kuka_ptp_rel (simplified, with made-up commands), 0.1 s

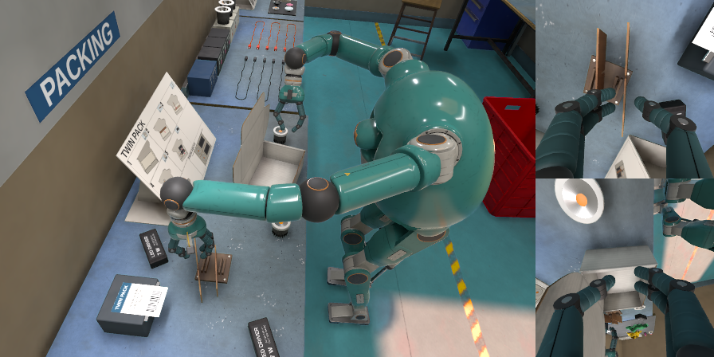R joints 69 70 -43 123 98 -76 -104, 403 -131 135, -1 44 -90, -98 17 10, 26, tips 0 -22 145, 12 21 147, -12 21 147. L joints 95 58 -78 43 -81 88 24, 620 404 92, -6 -3 -100, 95 32 -7, 26, tips 0 22 145, 12 -21 146, -12 -21 146. Torso joints 442. Base. Camera 418 916 901, 3 -71 -70, -99 -10 5

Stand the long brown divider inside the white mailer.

R: PTP_REL {A1 0.03, A2 -0.01, A3 0.01, A4 -0.05, A5 0.04, A6 -0.03, A7 -0.03}
R: GRIP(26.2)
L: PTP_REL {A1 -0.84, A2 -0.53, A3 -0.02, A4 -0.66, A5 -0.05, A6 -0.86, A7 -0.41}
L: GRIP(25.8)
